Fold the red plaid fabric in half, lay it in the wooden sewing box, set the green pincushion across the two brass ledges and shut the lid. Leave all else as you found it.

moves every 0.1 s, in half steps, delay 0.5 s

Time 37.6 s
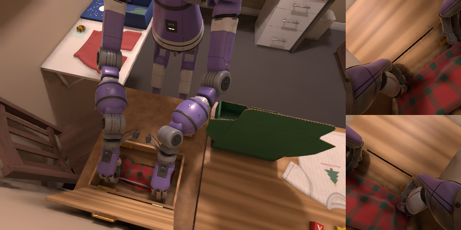C561 R449679278502596471475472407000t518540623i521556625m505549626r488547622e437634388 L492679267502596471525527593000t516451621i521438625m504440624r488442622e545633361

R500498498t498487502m501512500r501508499 L498496492i500495501m499493502
R500498498t500495501i500503501m500505500 L499496494t500506501
L499498496m500495501
R500500498m500499500
Ri500499500
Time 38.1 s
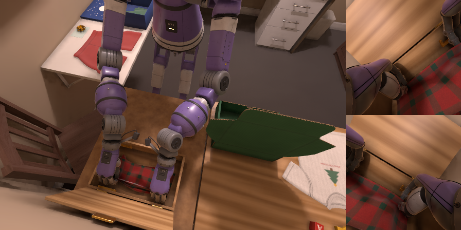C561 R449679277502596471475472407002t517540622i521559624m503555625r487558623e437633387 L491679265501596471525528593003t515458622i521439624m504440624r488437622e544632360

hold
R500496500 L500496500i500501500
R500482502 L500480502
R499464504e480496503 L499462504m501499500
R495446512502500500500 L497446513502500500500
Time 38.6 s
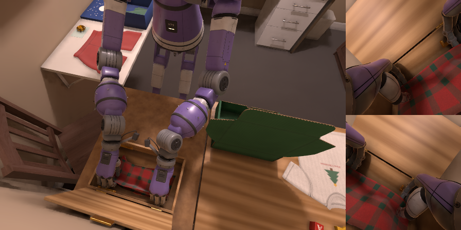C561 R449679277502596471475472407023t515528624i521566625m504566625r488566622e437633387 L491679264501596471525528593023t515472625i521434625m504434626r488434622e543631359

R491434521504500501500 L495436524504500501500t500502499i500497500m500499499r500497500e524496496
R489432538506500501500 L495434540506502501500t500508499i500491500m500494499r500492500e529500501
R488434552507498502500 L495434557507504502500t500513500i500486500m499489500r500488500e533506508
R489448575509498504500 L499446581505506503500t500517500i500484500m500485500r500484500e541518523
R490466593509500504500 L503462596502510501500t500516500i500485500m500485500r500486500e547524532
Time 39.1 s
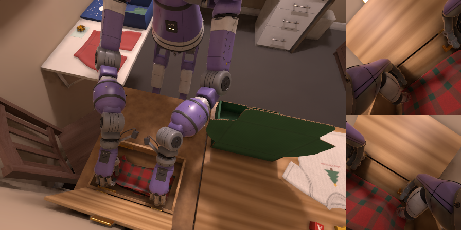C561 R448673277501596471475472407022t515528624i521565625m504565625r488566622e435633387 L490673265501596471525528593023t515472625i521435625m504432626r488434622e545631359

R490474601509500504500 L505472604502512501500r500489500
R490478603509500504500 L508476607502516501500
R485482600509500504500 L512482608502522501500
R483488593509500502500 L516490601501528498500
R484496576506500501500 L518500584503532495500
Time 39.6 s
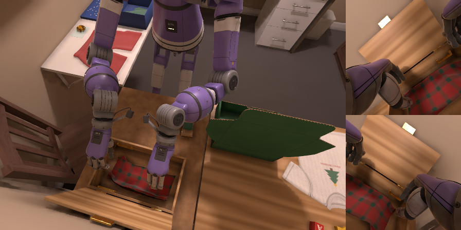C561 R445657292499597477476477406022t515528624i521565625m504565625r488566622e426634393 L490657280498597474528525593053t515487624i521419625m504419625r488419622e553633361

R481502558506500501500 L521508569502534493500
R481504548 L523512560501536494500e572478517
R482504544504500499500 L522512556499536494500
R482506545504500499500 L521512554499536494500
R482504544e473490540 L523512554498536492500
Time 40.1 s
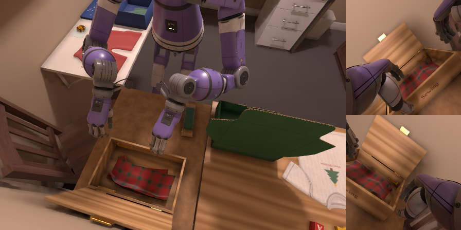C561 R442652318497598483476482405022t515528624i521565625m504565625r488566622e416638409 L493651307493597475546525585068t515495624i521412625m504412625r488411622e568638372

R482504544504500499500 L523512554500536492500
R481504542 L525512552499536494500
R483506539504500499500 L528514547497536495500
R484506537 L530516540496536493500
R485506532504500499500 L535518533494536493500
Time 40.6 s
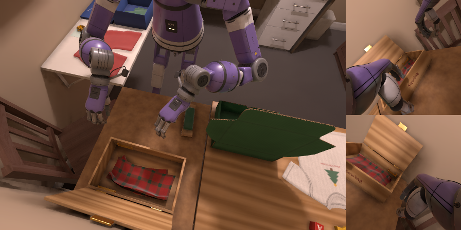C561 R437653331497599486476485404022t515528624i521565625m504565625r488566622e409638421 L498654323492597476572522565068t515495624i521412625m504412625r488411622e586633377

R486506528504500499500 L538520528492534494500
R485506524504500499500 L541520525492534494500
R487504524504500499500 L541522523492534494500
R487504524 L542522519492534492500
R487506524504500499500 L544522518492534492500
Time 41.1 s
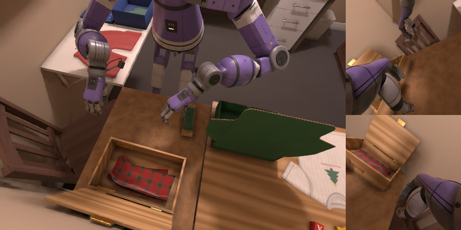C561 R432654342498599488476488404022t515528624i521565625m504565625r488566622e403635432 L506658336490597476591518537068t515495624i521412625m504412625r488411622e601622381

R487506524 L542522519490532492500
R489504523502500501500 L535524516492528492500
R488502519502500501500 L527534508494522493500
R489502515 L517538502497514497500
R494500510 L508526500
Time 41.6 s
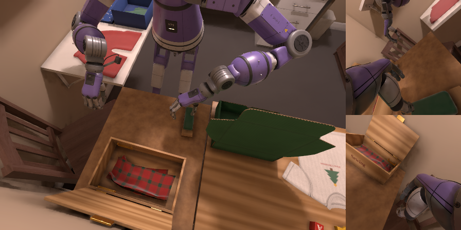C561 R429656349498600491476491403022t515528624i521565625m504565625r488566622e400631440 L517663342488595471599514505068t515495624i521412625m504412625r488411622e612607383

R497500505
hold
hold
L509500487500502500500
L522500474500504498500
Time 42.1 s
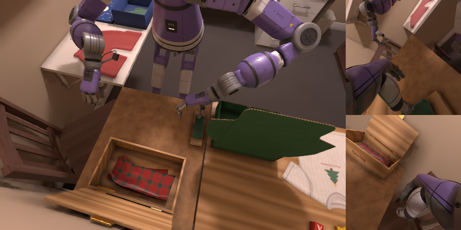C561 R426657354498600493476493403022t515528624i521565625m504565625r488566622e397628446 L524671345487594468598509484068t515495624i521412625m504412625r488411622e615600384

L533502465
L537502464500504500500
L536504462
L529510468500502500500
L518520481
